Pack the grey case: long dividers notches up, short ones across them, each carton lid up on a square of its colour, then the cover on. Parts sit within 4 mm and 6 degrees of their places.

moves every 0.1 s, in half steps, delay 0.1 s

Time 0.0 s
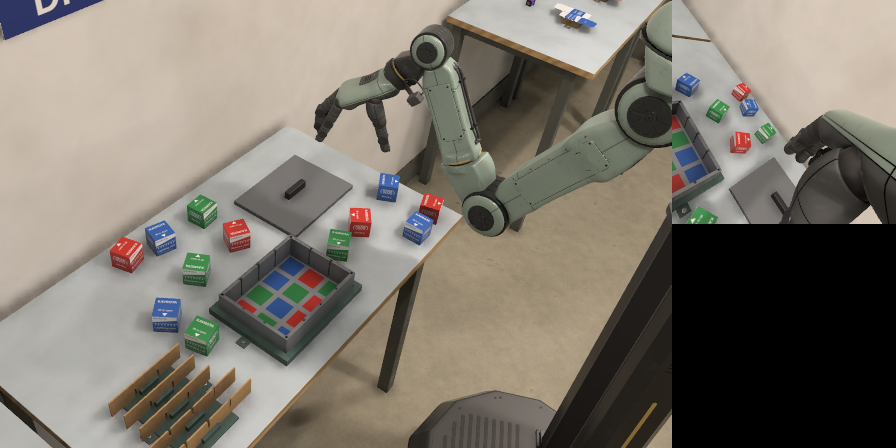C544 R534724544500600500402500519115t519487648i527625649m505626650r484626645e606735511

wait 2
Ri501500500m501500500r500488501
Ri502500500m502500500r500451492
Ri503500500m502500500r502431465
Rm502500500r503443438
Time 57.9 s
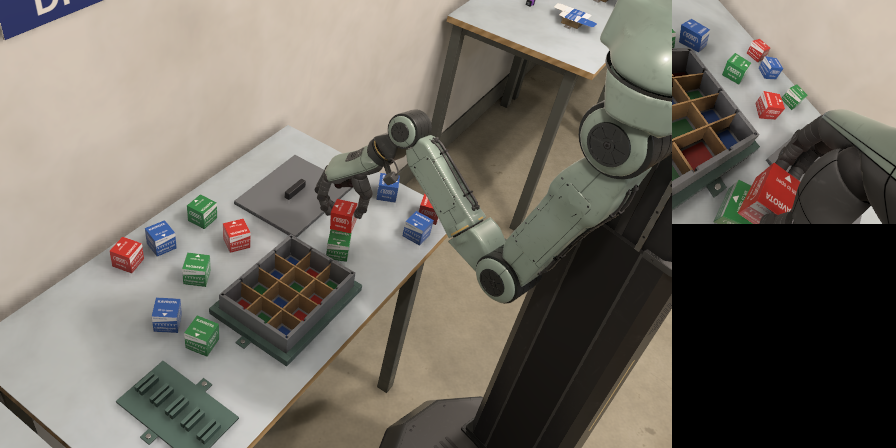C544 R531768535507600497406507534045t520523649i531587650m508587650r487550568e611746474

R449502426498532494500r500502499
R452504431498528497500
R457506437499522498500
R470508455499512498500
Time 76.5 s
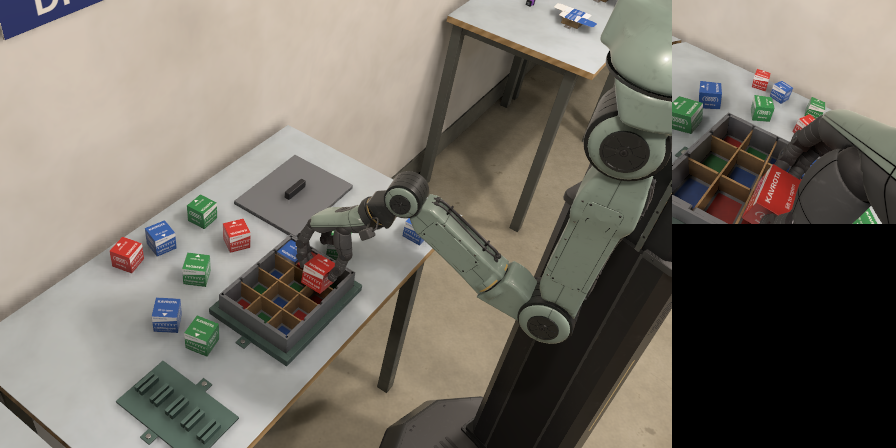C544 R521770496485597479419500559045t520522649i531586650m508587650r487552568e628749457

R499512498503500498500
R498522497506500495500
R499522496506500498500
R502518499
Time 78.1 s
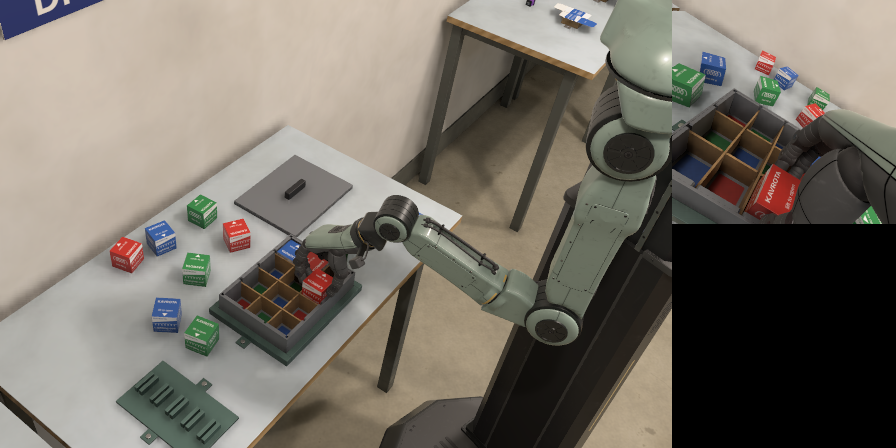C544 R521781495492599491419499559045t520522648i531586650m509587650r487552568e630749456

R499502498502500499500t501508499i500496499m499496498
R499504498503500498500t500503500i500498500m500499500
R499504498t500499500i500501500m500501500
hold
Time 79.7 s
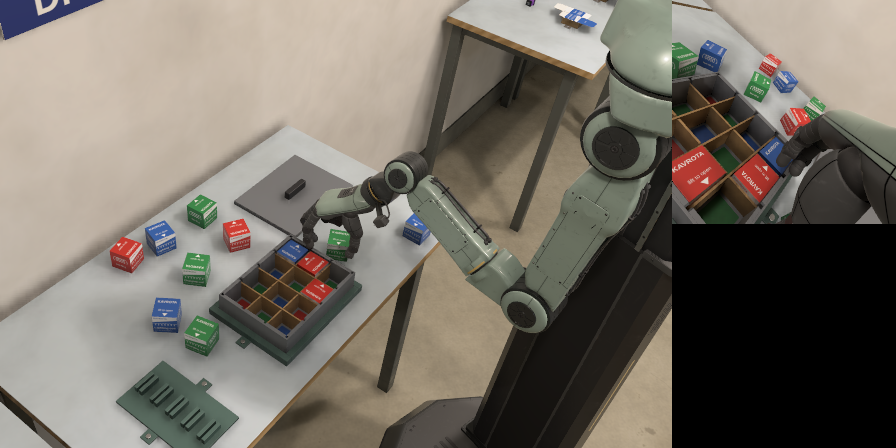C544 R529776522498600497404499529068t520513649i531600650m508600650r487548579e620749465

R520514575506472498500
R517520561503478498500
R512524541503488498500
R507522520
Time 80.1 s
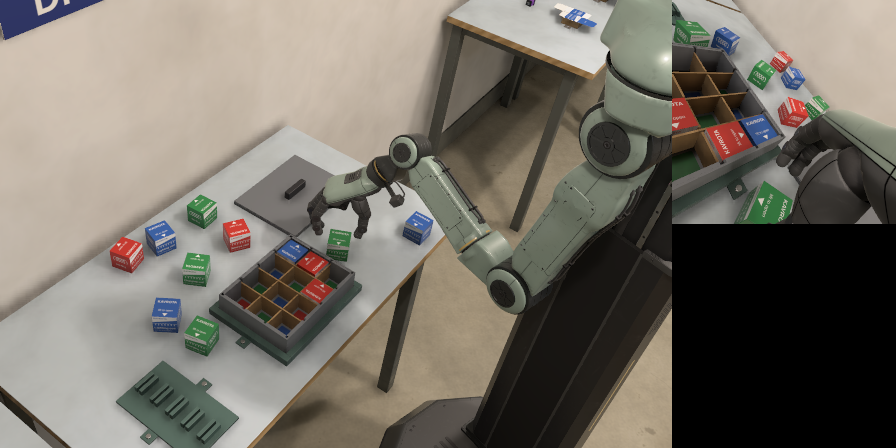C544 R533780536500600499401500512068t520513649i531600650m508600650r487548580e615747473

R502514506
R500504500
hold
hold
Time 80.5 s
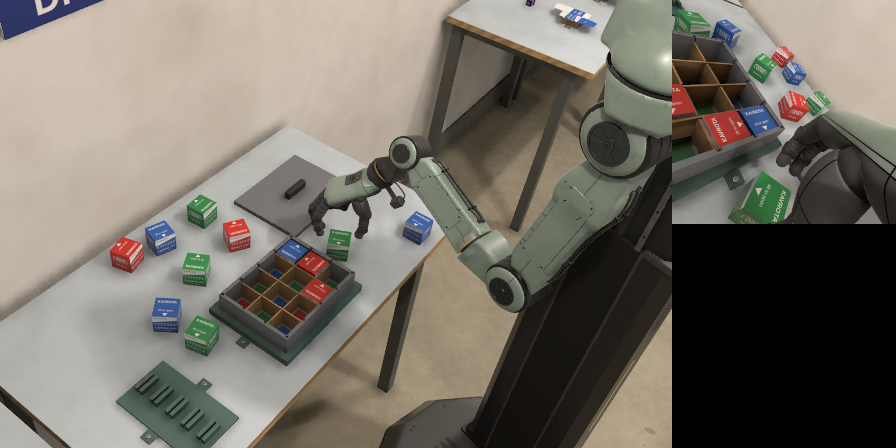C544 R533782536500600500401500513068t520513649i531600650m508600650r487548580e615747473

R500508497t500502500i500499500m500498500
R499518496500502500500t500505500i500495500m500495500
R499526496t500505500m500495500
R500528497t500505500i500495500m500495500
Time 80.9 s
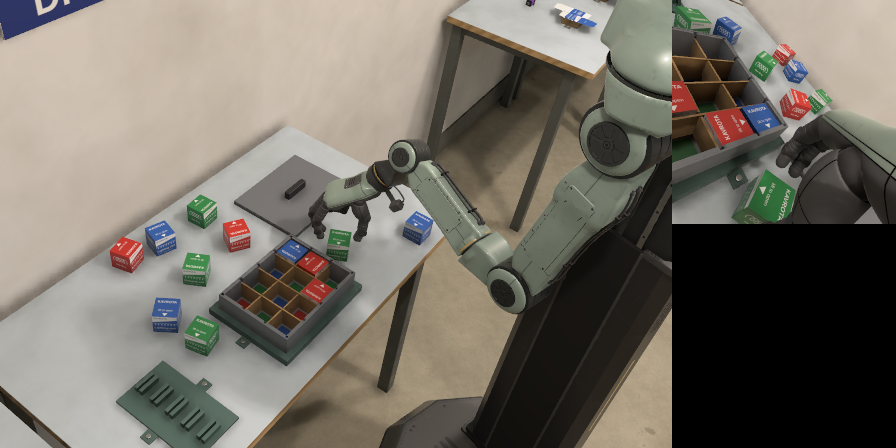C544 R533786536500600500401500513060t520516649i531596650m508595650r487548580e616748472

R500522500t500504500i500495500m500495500
R500514500t500504500i500495500m500495500
R500508500t500504500i500494500m500495500
Rt500504500i500494500m500495500
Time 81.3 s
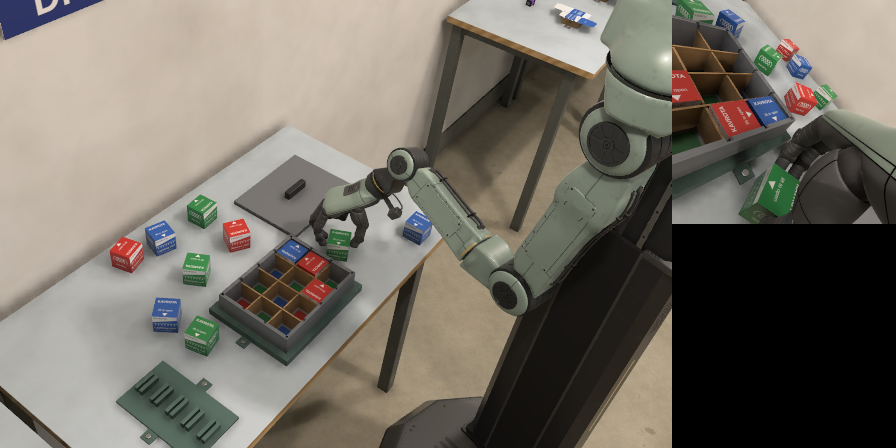C544 R533790536500600500401500513049t520521649i531589650m508589650r487548580e617748471

Rt500504500i500494500m500494500
Rt500502499i500499499m500499499
R500496500t500507499i499498499m500498499r500500498
R500484500t500511498i499497499m500497498r500500496
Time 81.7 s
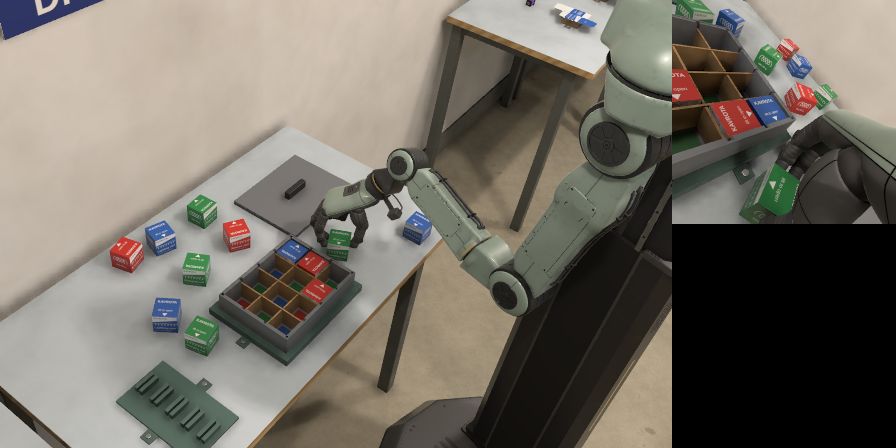C544 R533789536500600500401500513047t520521648i531587650m508587650r487548579e617748471

R499466498500502500500i499495500
R499444491500510500500t501510499i500494499m500495499r500500496
R499428481500518500500r500500497
R496428464500526500500r500500497
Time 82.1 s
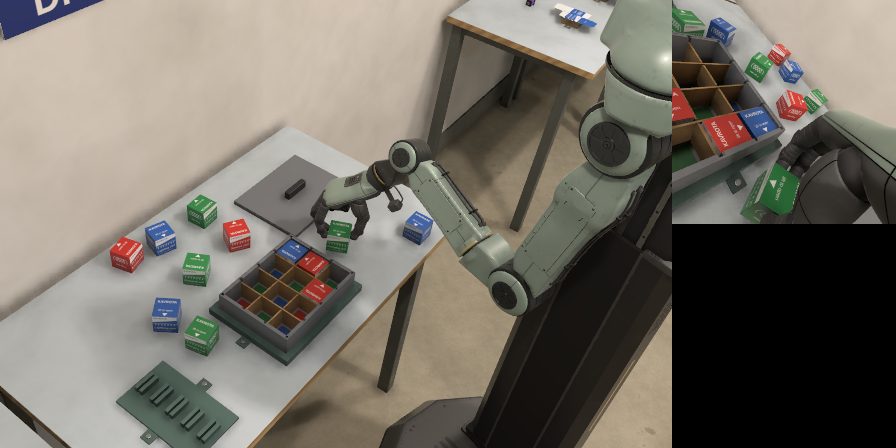C544 R533778534500600500402500521045t520522648i531587650m509587650r487548574e617748470

R492440444500532500500m499495499r500501497
R490462428500536500500
R488482419499536498500t501511499r500501497
R489496417499532498500
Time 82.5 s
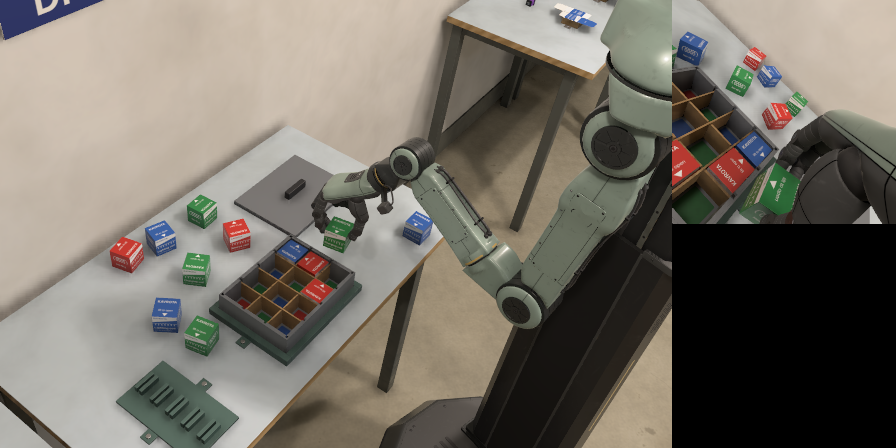C544 R530769519500600500411500546045t520522649i531586650m508587650r487549571e621749462

R491502423500528500500r500501497
R492508441498518501500
R493510463498508501500
R498506484r499502499
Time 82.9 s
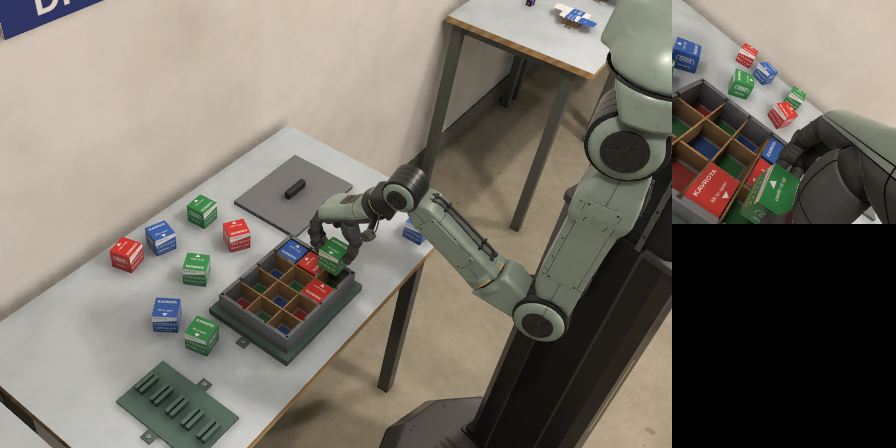C544 R529770506500600500419500558045t520522649i531587650m508587650r487550568e626749458

R499502496
hold
hold
R498512501499498498500
R497524500499498496500
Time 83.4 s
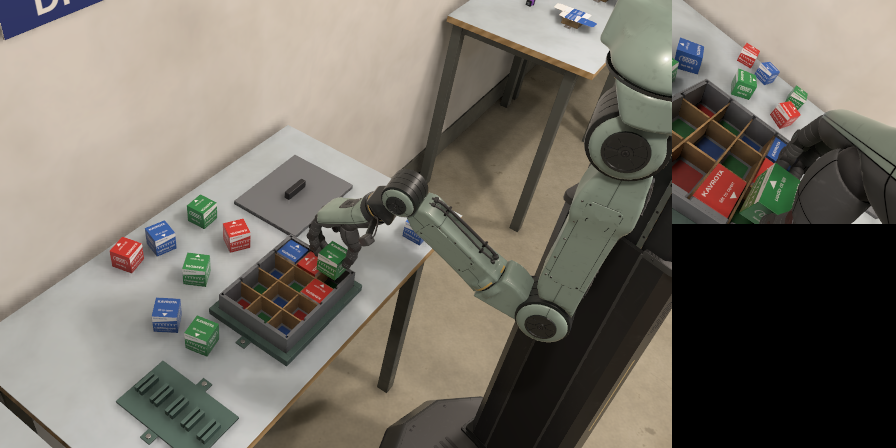C544 R528771505500600500419500558045t520522649i531587650m508587650r486552567e626749458

R499524498500500497500
R502520499
R507516500
R511512502
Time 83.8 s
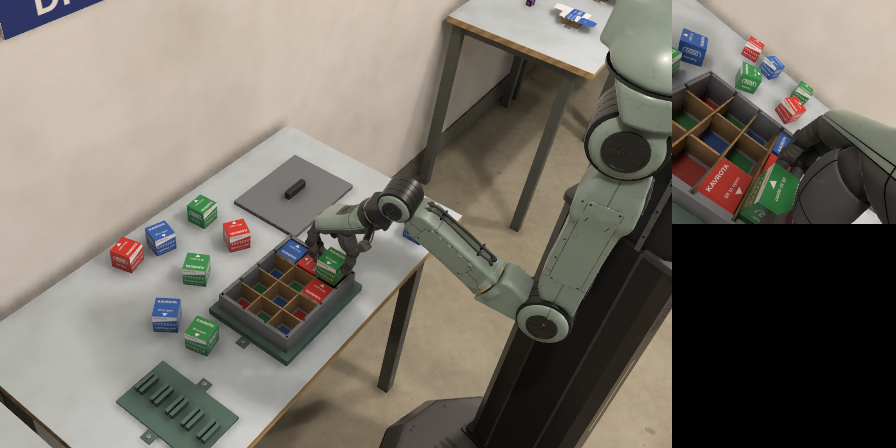C544 R528775505502600500419501558045t520522649i531587650m508587650r486552567e627749458

R508512501
R503514500
R498516501
R497516500
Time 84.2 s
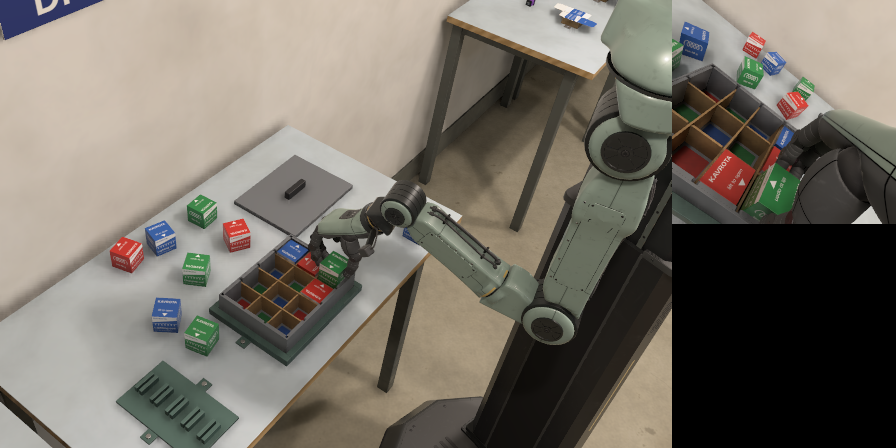C544 R530779505502600500418501558045t520522649i531587650m508587650r486552567e630749457

R497510500
hold
hold
R500502500t501508499i499496500m500497499
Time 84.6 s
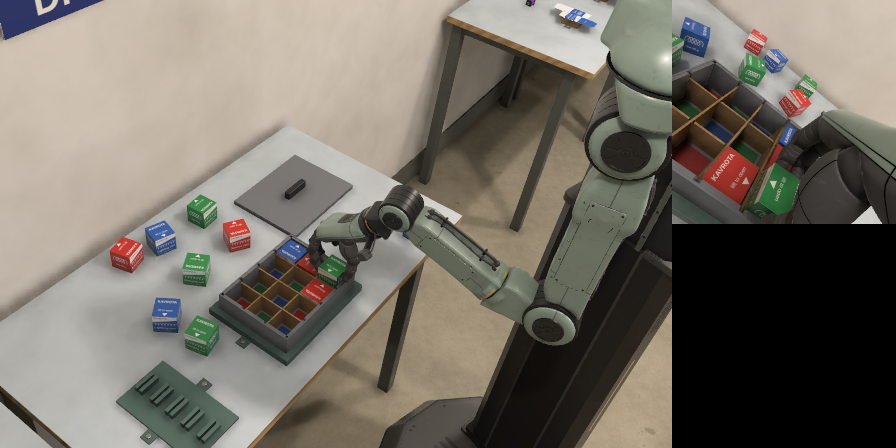C544 R529781505502600500419501558045t520522649i531587650m508587650r486552567e630749456

R500504500t500503500i500499500m500499500
R500504500t500499500i501500500m500501500
R500502500i500501500
R500502500t500499500m500501500
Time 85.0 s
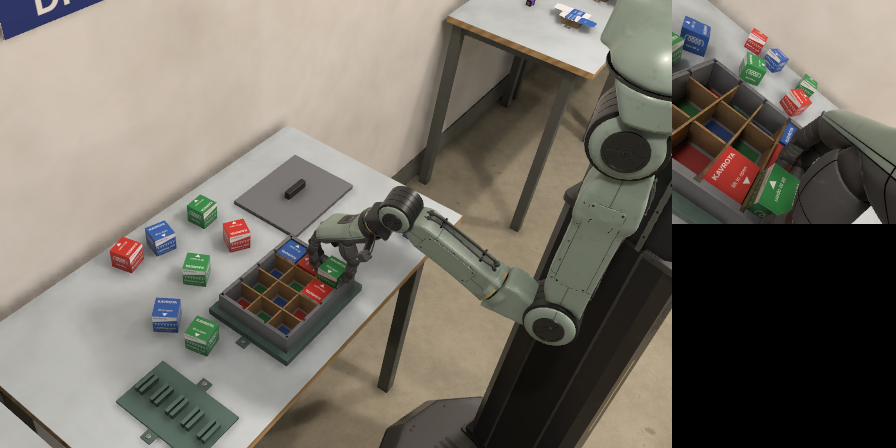C544 R529782505502600500419501558048t520521649i532588650m508588650r486552567e630749456

R500500500i500501500m500501500
R500490500t500497500i500503500m500503500
R502478503t500493500i500507500m500507500r500498504
R517474517t500491500i500509500m500510500r500499506
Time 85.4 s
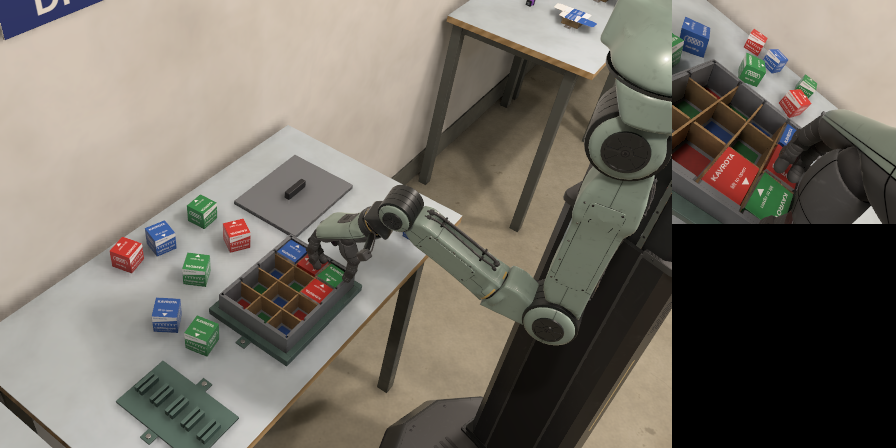C544 R529779506502600500419501558055t519518649i531592650m508592650r486552568e629749457

R536476536502500499500t500495500i500508500r500499506
R555482552503500498500r501499506
R566490563505500496500r501499505
R572494569505502496500r500498505
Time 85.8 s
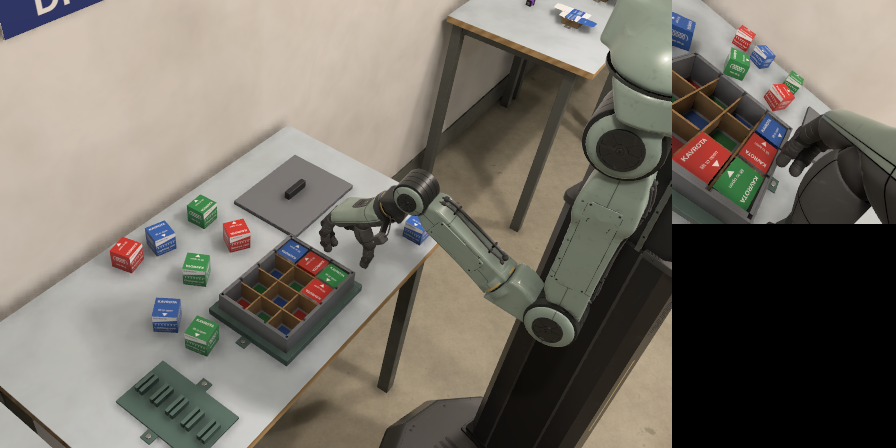C544 R541776516503600502418501558068t519512649i531599650m508599650r487550576e631749455

R571496570505502496500
R571498570506500495500r500499502
R572500569506500495500
R572502569506502495500
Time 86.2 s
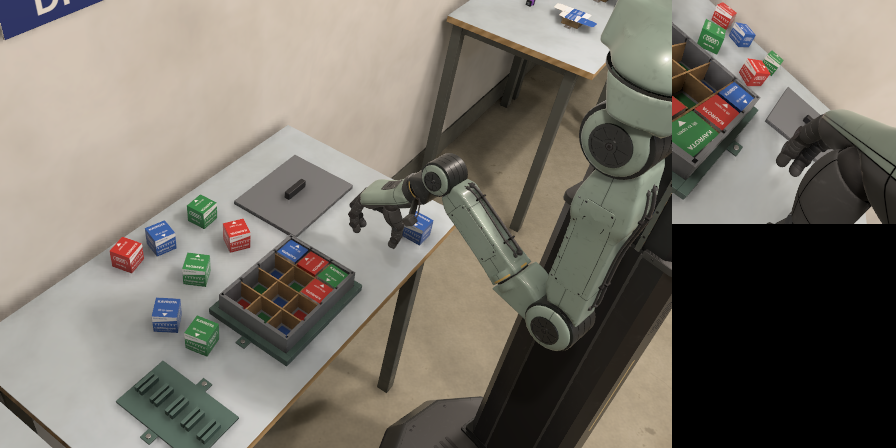C544 R554775530505600505419501558068t519512649i531600650m508599650r486548579e632749453

R571504570506502495500
R569508568505500496500
R569512568505500496500
R563516563505502496500
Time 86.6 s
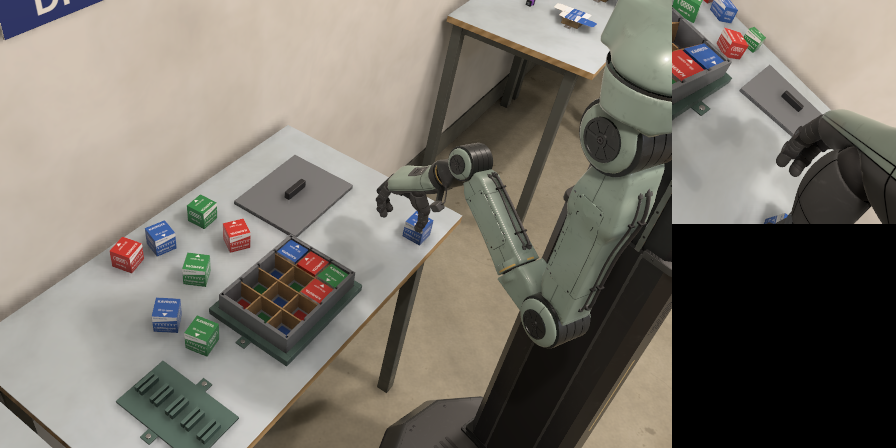C544 R570776545506599509419500558068t519512649i531600650m508599650r487548580e630749454

R552522551505502496500
R534524533
R516522515
R506514505
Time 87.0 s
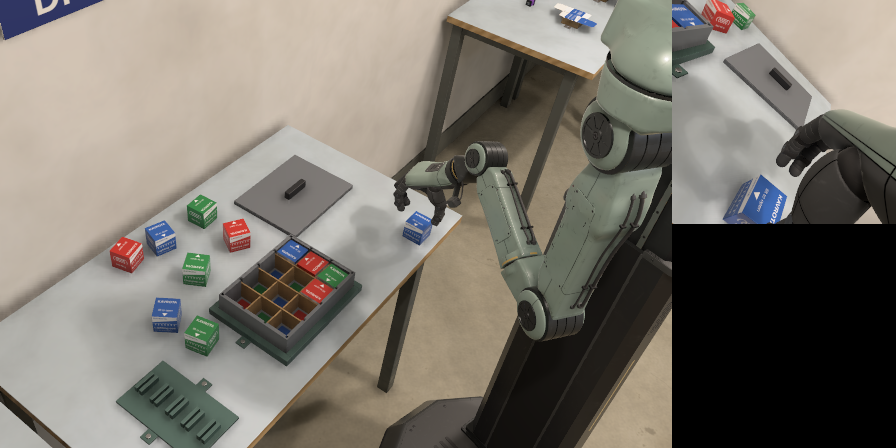C544 R581781555508599511419500559068t519512649i531600650m508599650r487548580e628749457

hold
hold
hold
R499508498t500503500i500497500m500496500
R498518497500498500500t500504500i500495500m500495500
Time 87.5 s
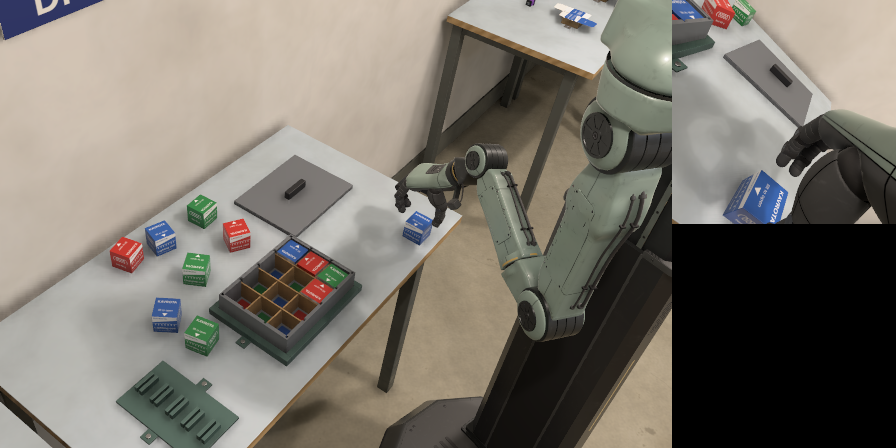C544 R581782555508599511419500559068t519512649i531599650m508599650r487548580e628749456

R499526496t500504500m500495500
R500528497t500504500i500495500m500494500
R500524500t500504500i500495500m500494500
R500516500t500504500i500494500m500494500
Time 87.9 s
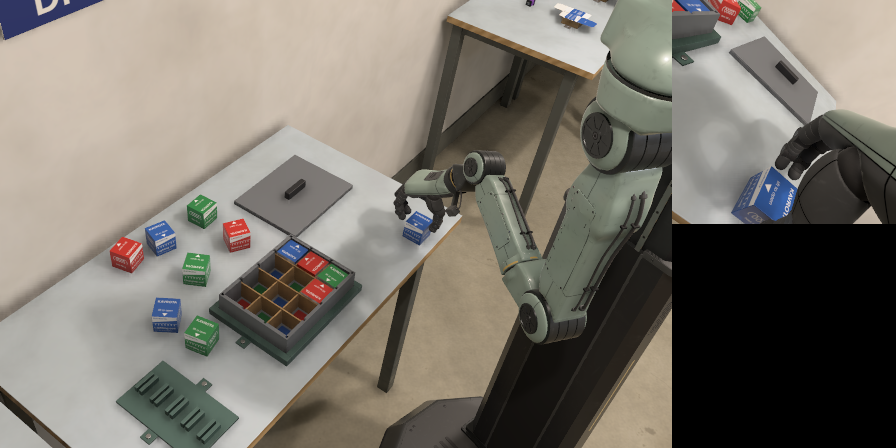C544 R581788555508599511419500559056t520517649i531593650m508592650r487548580e628749455

Rt500504500i500494500m500494500
Rt500504500i500494500m500494500
Rt500500499i500494500m500499500
Rt500503499i499498499m500498499
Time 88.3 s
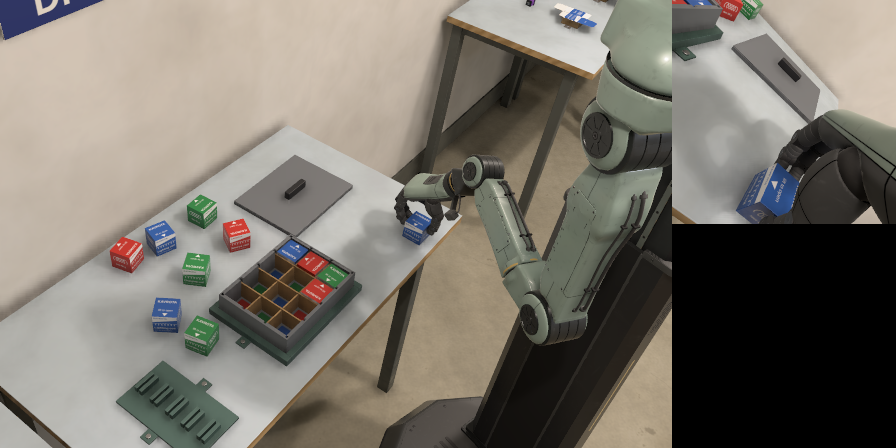C544 R581789555508599511419500559047t520520649i531586650m508586651r487548580e629749454

R500498500t500508499i499498499m500497499r500500498
R500484500t501512499i499497499m500495498r500500496
R496466498i500496499
R483444487t501511498i500494499m500494498r500500496
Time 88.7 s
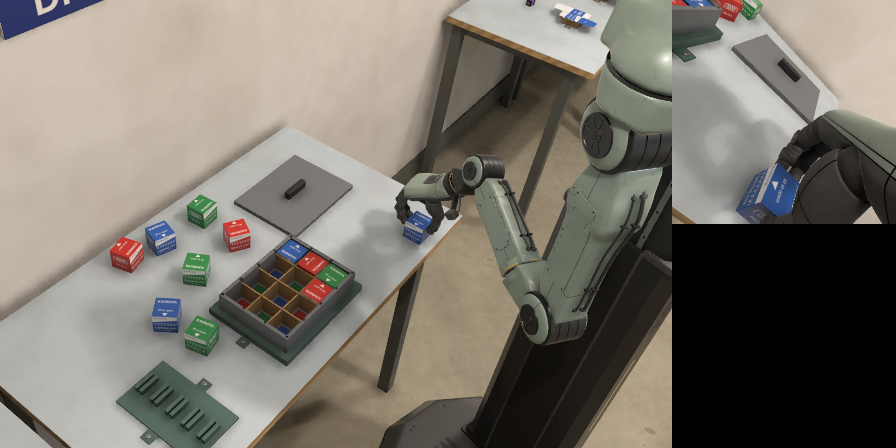C544 R581787555508599511419500559046t520521649i531586650m508585650r487548577e628749455

R468426474r500500497
R449430458500500503500r500500497
R433446445499500506500t500511499r500501497
R424462436497500507500
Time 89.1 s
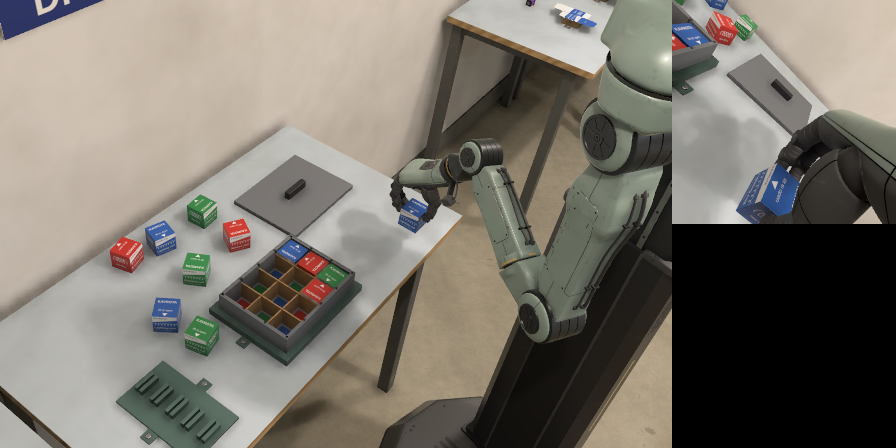C544 R572773548507599512419499559045t520521648i531586650m508585650r487548573e629749455

R422472433497500507500r500501497
R421482432497500507500
R418488431497500507500r500501497
R418494431497500507500
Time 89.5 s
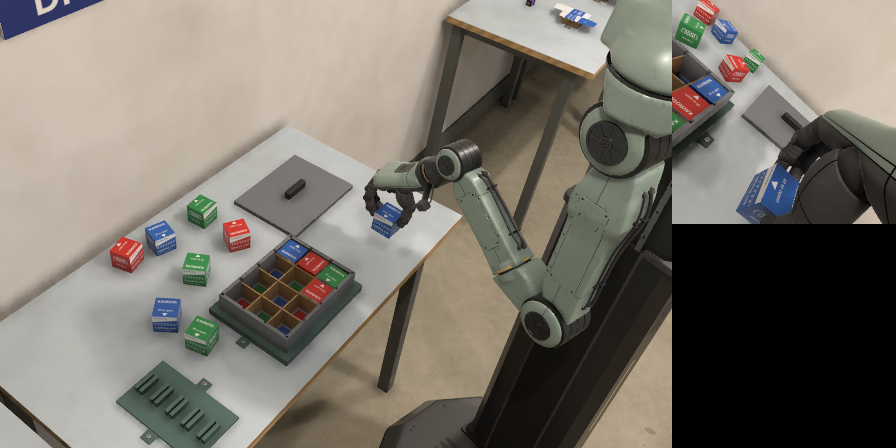C544 R556768535503599511419496559045t519521649i531585650m508585650r487550570e630749455

R417496430499498508500
R418498431499498508500r500502499
R418500431497500507500
R418502431497500507500
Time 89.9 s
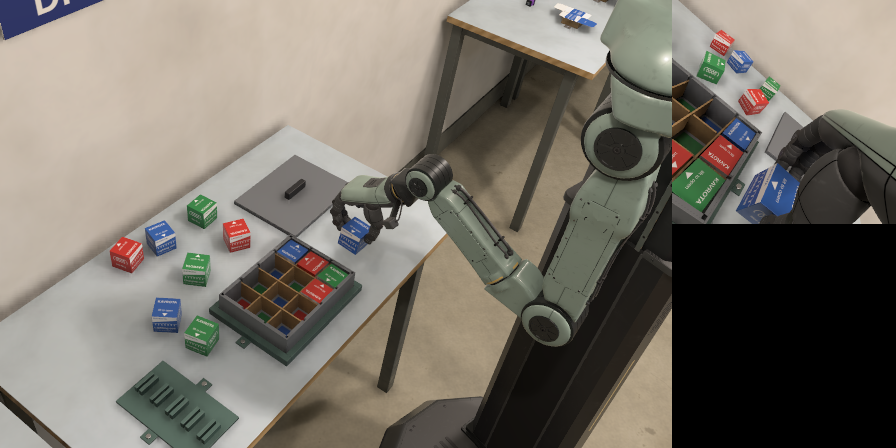C544 R536767518498599510420493559045t519521649i531585650m508585650r487552567e628749457

R416502432497500507500
R418504431497500507500
R418506431499498508500
R424508436
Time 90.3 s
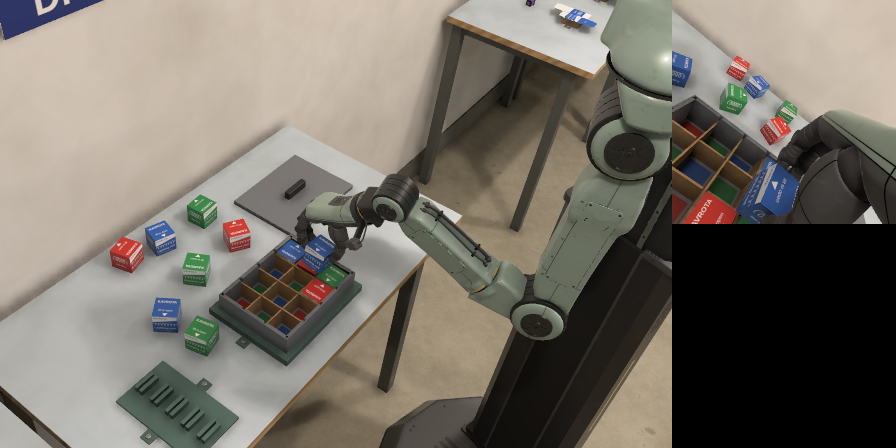C544 R517767502494599509420490559045t519521649i531585650m508585650r487552567e621749459

R436510445
R453512462500500503500
R471514477
R487508489
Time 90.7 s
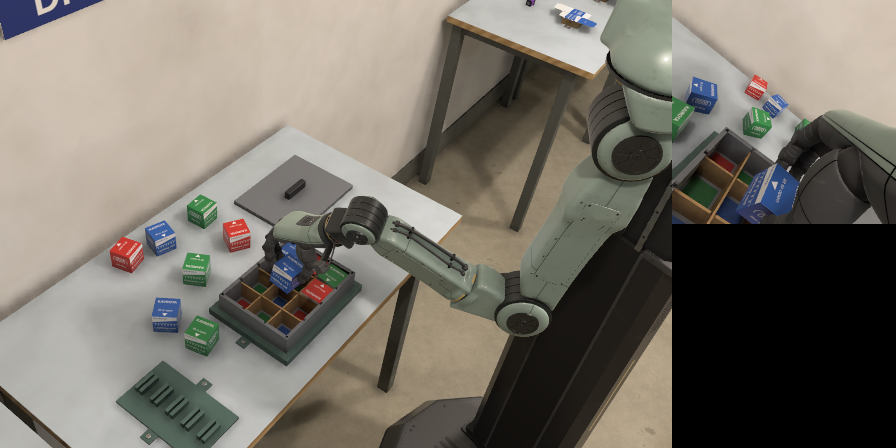C544 R504770492492599509420488559045t519521649i531585650m508585650r487552567e614748460

R499502498498500501500
hold
hold
R500510500500498500500
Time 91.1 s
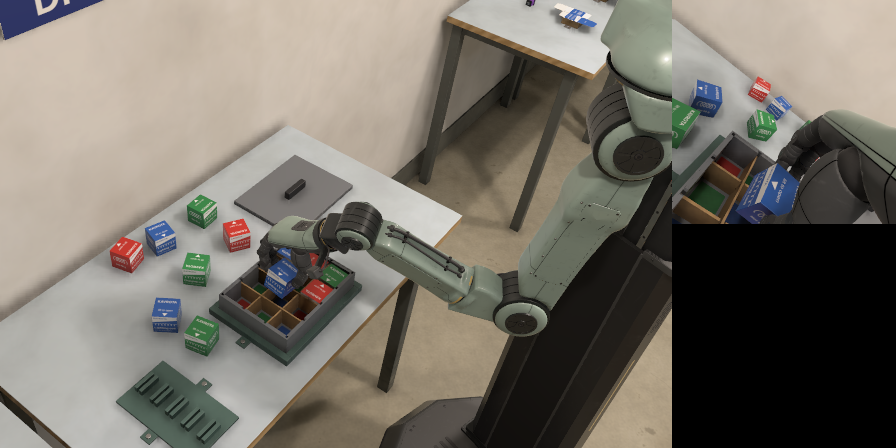C544 R503771491491599509420488559045t519521649i531585650m508585650r487552567e614748460

R501522502
R501524502
R500520500
R500512500t502511499
